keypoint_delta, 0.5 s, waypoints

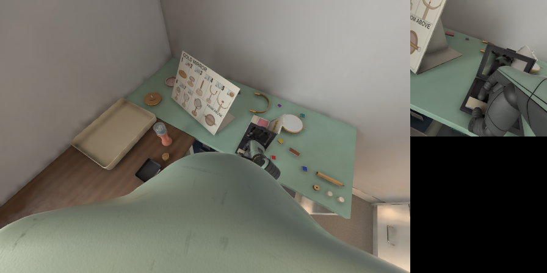R 207 712 285, -29 94 18, 52 0 85, 10, tips 22 35 129, 24 75 131, 8 53 80, -13 50 72. Base. Camera 719, 0 88 48, 100 0 0

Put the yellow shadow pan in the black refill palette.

R500500500494500491506500509t500493501i499509499m500499509r500499506 B500500500
